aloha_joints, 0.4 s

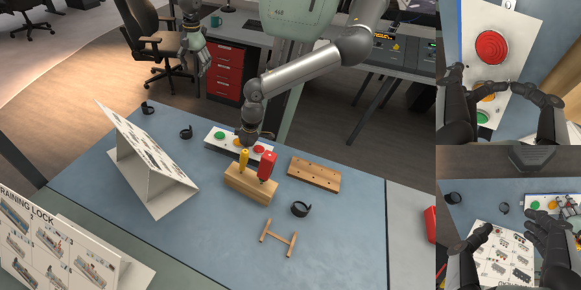R joints 129 53 -123 124 -76 18 63, 444 -278 317, 0 0 -100, -6 100 0, 56, tips 0 -38 145, 23 36 147, 0 36 147, -23 36 146. L joints 84 2 -117 67 -63 11 -10, 528 1 58, -12 -4 -99, 97 21 -13, 3, tips 0 13 129, 23 -82 144, 0 -8 130, -23 -86 142. Torso joints 833. Base. Camera 1144 157 759, -62 -29 -73, -44 90 2
[1.459, 0.042, -2.037, 1.174, -1.103, 0.196, -0.180, 0.02, 0.000, 0.013, 0.129, 0.023, -0.082, 0.144, 0.000, -0.008, 0.130, -0.023, -0.086, 0.142, 2.243, 0.924, -2.154, 2.157, -1.332, 0.306, 1.095, 0.45, 0.000, -0.038, 0.145, 0.023, 0.036, 0.147, 0.000, 0.036, 0.147, -0.023, 0.036, 0.146, 0.833, 0.000, 0.000, 0.000]

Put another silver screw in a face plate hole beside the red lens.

[1.450, 0.042, -2.039, 1.178, -1.097, 0.187, -0.177, 0.00, 0.000, 0.009, 0.127, 0.023, -0.082, 0.144, 0.000, -0.002, 0.127, -0.023, -0.089, 0.139, 2.243, 0.924, -2.154, 2.156, -1.332, 0.306, 1.095, 0.44, 0.000, -0.037, 0.145, 0.023, 0.037, 0.147, 0.000, 0.036, 0.147, -0.023, 0.035, 0.146, 0.833, 0.000, 0.000, 0.000]
